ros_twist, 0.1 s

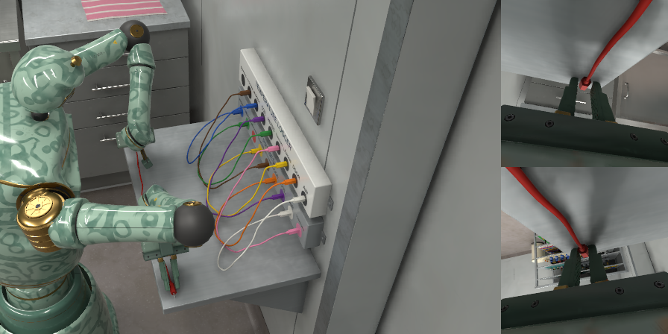R 350 -273 16, 2 -73 -69, 100 2 0, 14. L 343 295 16, 0 72 -69, -100 0 -1, 21. Base. Camera 220 -1159 1269, 24 68 -69, 96 -29 5

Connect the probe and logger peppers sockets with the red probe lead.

right_twist: {linear: {x: 0.000, y: 0.000, z: 0.000}, angular: {x: 0.00, y: 0.00, z: 0.00}}
right_gripper: {position: 0.000}
left_twist: {linear: {x: 0.000, y: 0.000, z: 0.000}, angular: {x: 0.00, y: 0.00, z: 0.00}}
left_gripper: {position: 0.000}
cmd_vel: {linear: {x: 0.000, y: 0.000}, angular: {z: 0.00}}
